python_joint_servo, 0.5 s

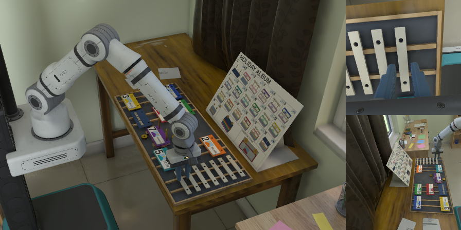R joints 50 39 94 0 47 -140, 428 -445 53, 0 0 -100, -100 1 0, 22. Torso joints 396. Camera -32 -1389 1112, 32 73 -60, 92 -40 1
arm.servo_j([0.879, 0.685, 1.638, -0.002, 0.821, -2.444])
arm.gripper.move(0.022)
torso.move(0.396)

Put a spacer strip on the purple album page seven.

arm.servo_j([0.878, 0.720, 1.646, -0.002, 0.777, -2.442])
